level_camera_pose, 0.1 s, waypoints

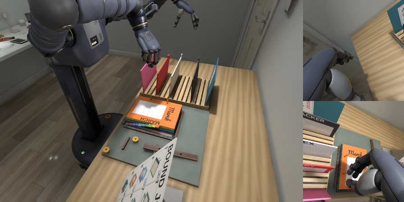R -16 350 656, -15 98 16, 69 22 -68, 7, tips 15 36 124, 24 58 125, 6 59 125, -10 40 66, -21 39 59. L 190 329 1038, 0 100 0, -96 0 29, 96, tips 15 12 123, 21 -106 124, 4 -106 125, -12 -107 122, -28 -104 102. Base. Camera 578, -1 65 76, 100 2 0
R496588414485598516569522432007t500500500i500500500m500500500r500500500l500500500 L547582510500600500404500529096t500500500i500500500m500500500r500500500l500500500 B500500500

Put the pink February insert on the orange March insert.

R496588423488599510579515440007t500501500 L547582509
